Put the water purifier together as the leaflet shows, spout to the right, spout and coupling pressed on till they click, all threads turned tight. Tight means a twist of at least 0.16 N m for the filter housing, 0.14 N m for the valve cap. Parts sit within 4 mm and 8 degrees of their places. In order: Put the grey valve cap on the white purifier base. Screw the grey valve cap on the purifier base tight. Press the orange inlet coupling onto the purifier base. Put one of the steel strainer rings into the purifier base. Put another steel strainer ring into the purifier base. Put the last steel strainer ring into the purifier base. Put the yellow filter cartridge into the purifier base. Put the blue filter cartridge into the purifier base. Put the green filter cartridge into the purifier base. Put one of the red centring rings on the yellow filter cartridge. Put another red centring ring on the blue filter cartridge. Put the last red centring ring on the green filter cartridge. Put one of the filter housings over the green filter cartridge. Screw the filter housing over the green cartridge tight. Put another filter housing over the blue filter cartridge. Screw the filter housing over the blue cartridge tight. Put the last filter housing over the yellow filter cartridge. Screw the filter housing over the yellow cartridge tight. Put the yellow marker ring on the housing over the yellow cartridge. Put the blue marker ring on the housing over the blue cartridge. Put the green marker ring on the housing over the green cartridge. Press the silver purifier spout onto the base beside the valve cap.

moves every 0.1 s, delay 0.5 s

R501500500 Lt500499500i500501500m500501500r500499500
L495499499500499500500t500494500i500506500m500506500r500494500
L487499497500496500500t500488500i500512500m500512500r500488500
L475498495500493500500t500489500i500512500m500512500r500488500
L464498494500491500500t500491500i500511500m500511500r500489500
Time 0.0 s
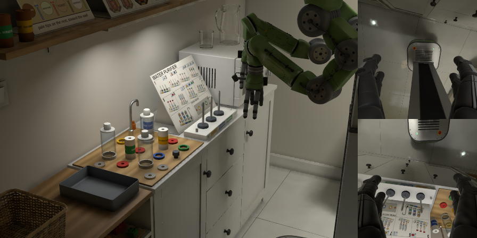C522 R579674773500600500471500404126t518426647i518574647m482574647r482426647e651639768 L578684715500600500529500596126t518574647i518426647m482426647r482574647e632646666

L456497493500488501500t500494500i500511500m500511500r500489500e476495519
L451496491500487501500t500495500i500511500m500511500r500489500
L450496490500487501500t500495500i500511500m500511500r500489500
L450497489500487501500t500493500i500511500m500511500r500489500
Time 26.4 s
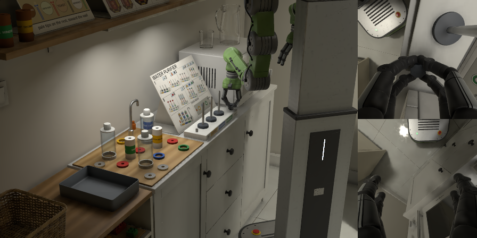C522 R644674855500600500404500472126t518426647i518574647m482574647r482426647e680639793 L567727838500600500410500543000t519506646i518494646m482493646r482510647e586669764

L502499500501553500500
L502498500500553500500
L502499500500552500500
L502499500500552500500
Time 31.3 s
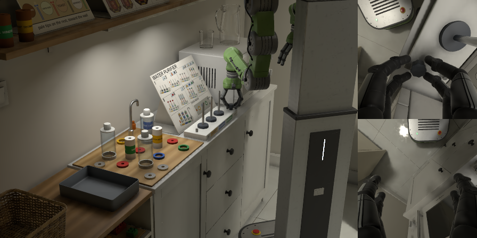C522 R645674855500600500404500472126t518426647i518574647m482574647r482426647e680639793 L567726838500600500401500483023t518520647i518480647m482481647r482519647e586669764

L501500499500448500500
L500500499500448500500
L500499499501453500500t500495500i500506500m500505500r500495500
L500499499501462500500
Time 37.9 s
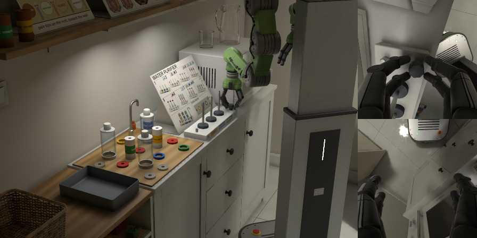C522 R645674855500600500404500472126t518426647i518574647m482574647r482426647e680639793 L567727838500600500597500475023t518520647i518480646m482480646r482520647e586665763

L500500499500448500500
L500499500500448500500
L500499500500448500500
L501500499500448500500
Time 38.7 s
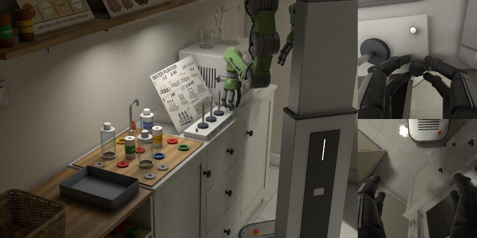C522 R645674855500600500404500472126t518426647i518574647m482574647r482426647e680639793 L567727838500600500538500592023t518520647i518481646m482481647r482520647e586667763

L500500499500448500500
L501499499500448500500
L501499499500448500500
L500500499500448499500
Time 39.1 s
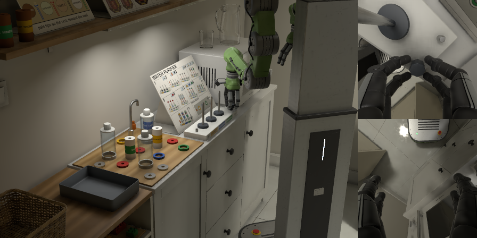C522 R645674855500600500404500472126t518426647i518574647m482574647r482426647e680639793 L567727838500600500454500589023t518520647i518481646m482481647r482519647e586668763

L500500499500448499500
L500499500500448500500
L500499500500449500500
L500500499500448500500
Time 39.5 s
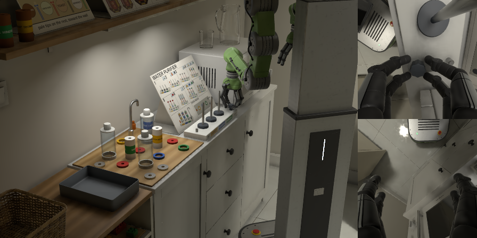C522 R645674855500600500404500472126t518426647i518574647m482574647r482426647e680639793 L567726838500600500408499540023t518520647i518481646m482481647r482519647e586668763

L501500499500448500500
L501499499500448500500
L500499499500448500500
L500499499500448500500
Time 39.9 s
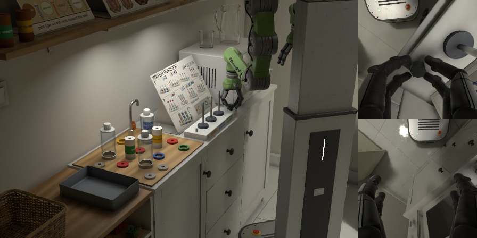C522 R645674855500600500404500472126t518426647i518574647m482574647r482426647e680639793 L567727838500600500410500456023t518520647i518481646m482481647r482519647e586669764

L500500499500448500500
L500500499500453500500t500495500i500505500m500505500r500495500
L500499499501462500500
L501499499501475500500t500495500i500505500m500505500r500495500
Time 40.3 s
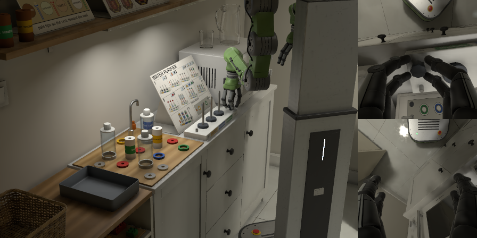C522 R645674855500600500404500472126t518426647i518574647m482574647r482426647e680639793 L567727838500600500458500409023t518520647i518481646m482481647r482519647e586669764

L501500499500489500500t500495500i500505500m500505500r500495500
Lt500495500i500505500m500505500r500495500
Lt500495500i500505500m500501500r500499500
Lt500495500i500505500
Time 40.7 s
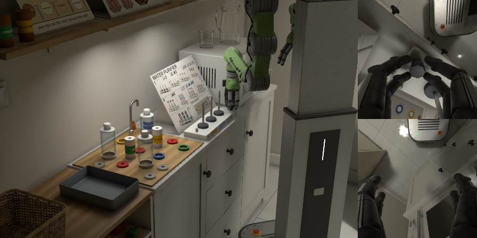C522 R645674855500600500404500472126t518426647i518574647m482574647r482426647e680639793 L567727838500600500529500404018t518517647i518483647m482483647r482517647e586670764

Lt500495500i500505500
Lt500499499i500502499m500504499r500497499
Lt500496497i500507496m500510496r500490496
Lt500492495i500513493m500516493r500484493
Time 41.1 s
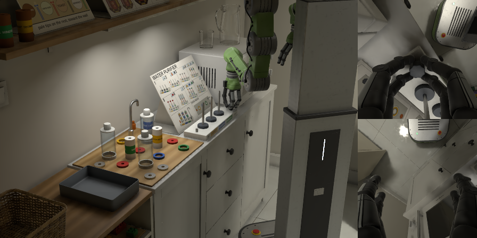C522 R645674855500600500404500472126t518426647i518574647m482574647r482426647e680639793 L567727838500600500543500410005t518510647i518489647m482487647r482513647e586670764

Lt500491496m500516493
Lt500494497i500509496m500512495r500488495
L501498499500506500500t500495498
L501498499500518500500
L501499499500531500500
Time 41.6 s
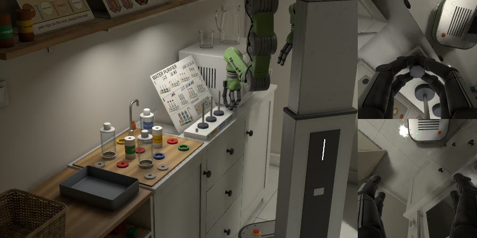C522 R645674855500600500404500472126t518426647i518574647m482574647r482426647e680639793 L567727838500600500543500410000t519507646i518493646m482488647r482512646e586670764

L501499499500543500500
L501499499500549500500t499494497i500510496m500512495r500488495
L501499499500552500500t499493497i500511495m500514494r500486494
L501499499500553500500t499492496i500513494m500515493r500485493
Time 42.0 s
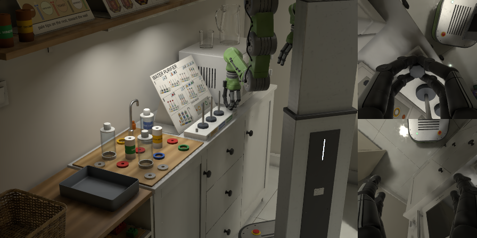C522 R644674855500600500404500472126t518426647i518574647m482574647r482426647e680639793 L567727838500600500532500405000t519506645i518493645m482489646r482511646e586670764

L500499500500552500500i500514493m500516493r500484493
L500498500500552500500
L501498500500552500500
L501499500501552500500
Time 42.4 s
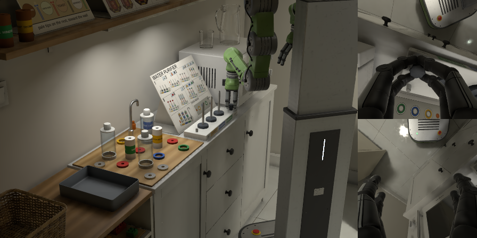C522 R644674855500600500404500472126t518426647i518574647m482574647r482426647e680639793 L567727838500600500455500411000t519506645i518493645m482490646r482511646e586669764

L501498500501552500500
L500498500500552500500
L500498500500552500500
L501498500501552500500
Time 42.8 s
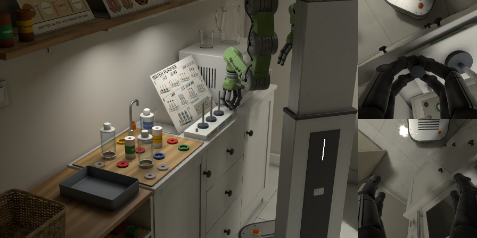C522 R645674855500600500404500472126t518426647i518574647m482574647r482426647e680639793 L567727838500600499409500459000t519506645i518494645m482491646r482511646e586669764

L501499500501552501500
L501499500501552500500
L501498500500552500500
L501498501500553500500
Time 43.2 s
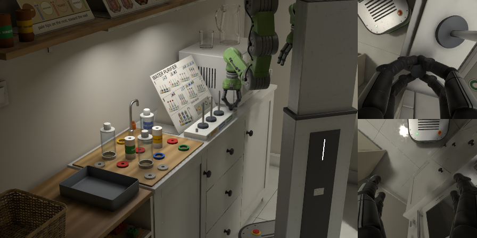C522 R645674855500600500404500472126t518426647i518574647m482574647r482426647e680639793 L567727838500600499406501534000t519506645i518494645m482492646r482510646e586668764

L501498501500553500500
L502498500501552500500
L502499500501552500500
L502498500500552500500
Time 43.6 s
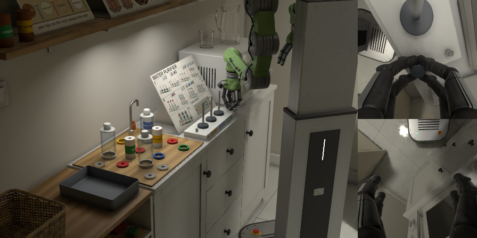C522 R644674855500600500404500472126t518426647i518574647m482574647r482426647e680639793 L567727838500600500466500594000t519506645i518494645m482492645r482510646e586667763

L502498500500552500500
L502499500500553500500
L502498500500553500500
L503498500500552500500
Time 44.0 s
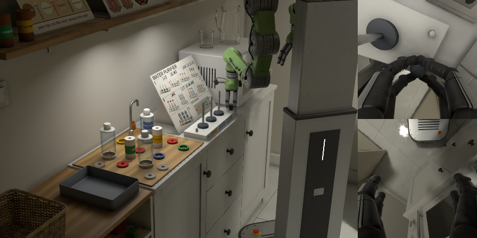C522 R644674855500600500404500472126t518426647i518574647m482574647r482426647e680639793 L566727838500600500541500591000t519505645i518493645m482492646r482510646e586666763

L503498499500552499500
L502498499500547499500
L502499499501538500500
L502498499501525500500
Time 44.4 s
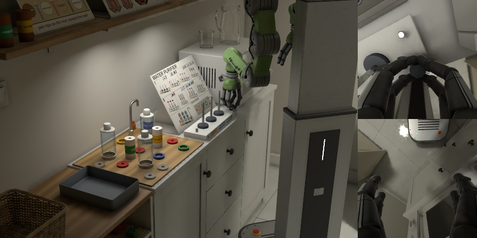C522 R644674855500600500404500472126t518426647i518574647m482574647r482426647e680639793 L566727838499600499590501544000t519505645i518493645m482492646r482510646e586665764

L502498499500511500500
hold
hold
Lt499492496
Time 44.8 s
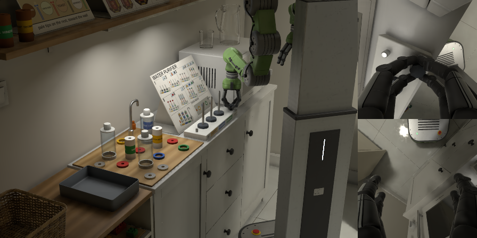C522 R644674855500600500404500472126t518426647i518574647m482574647r482426647e680639793 L566727838500600500598500478000t519505645i518493645m482492646r482509646e586664763

Lt499497498i500508496m500508496r500491496
Lt499507500i500496499m500497499r500502499
Lt499514502i500489501m500490501r500509501
Lt499514502i500487501m500489501r500510501
Lt500511501i500488501m500490501r500510501
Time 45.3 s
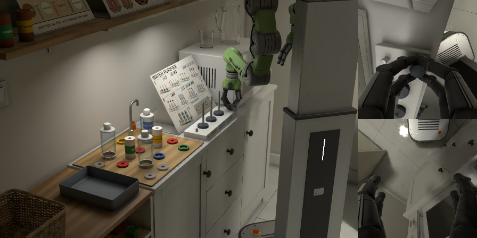C522 R644674855500600500404500472126t518426647i518574647m482574647r482426647e680639793 L566727838500600500595500469000t519505645i518493645m482491646r482509646e586664763

Lt500503501i500495501m500495501r500504501
Lt500500501m500499500r500501500
L500500499500498500500t500499500i500501500m500501500
L500500499500488500500
L501500499500476500500i500501500
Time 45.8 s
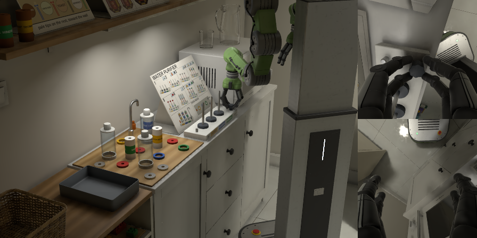C522 R645674855500600500404500472126t518426647i518574647m482574647r482426647e680639793 L567727838500600500595500469023t518520647i518481646m482481647r482519646e586663763

L501500499500463500500
L500499499500453500500
L500499499500449500500
L500499499500449500500
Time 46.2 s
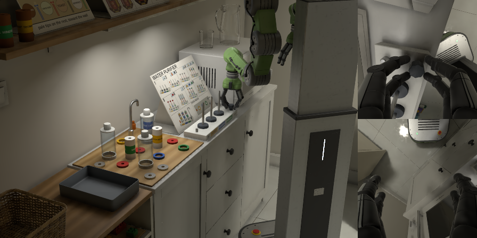C522 R645674855500600500404500472126t518426647i518574647m482574647r482426647e680639793 L567727838500600500597500476024t519520647i518480646m482480647r482520647e586664763

L500500499500449500500
L500499500500448500500
L501499499500448500500
L501499499500448500500
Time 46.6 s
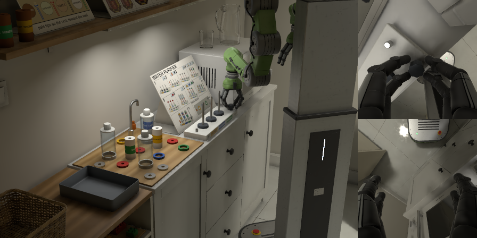C522 R645674855500600500404500472126t518426647i518574647m482574647r482426647e680639793 L567727838500600500588500548024t519520647i518480647m482480647r482520647e586665764

L500500499500449500500
L500500500500449500500
L500499499500448500500
L501499499500448500500
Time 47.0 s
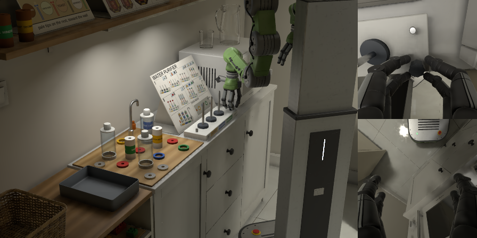C522 R645674855500600500404500472126t518426647i518574647m482574647r482426647e680639793 L567727838500600500530500596024t519520647i518480647m482480647r482520647e586666764

L500500499500448500500
L500500499500449500500
L500499499500449500500
L501499499500448500500
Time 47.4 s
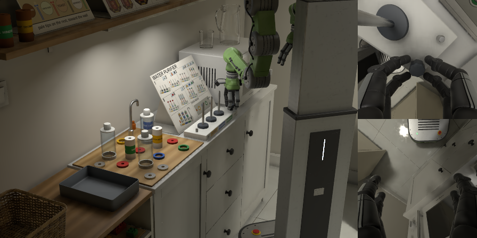C522 R645674855500600500404500472126t518426647i518574647m482574647r482426647e680639793 L567727838500600500464500593024t519520647i518480647m482480647r482520647e586667764

L501499500500448500500
L500500499500448500500
L500500499500448500500
L500500499500448500500
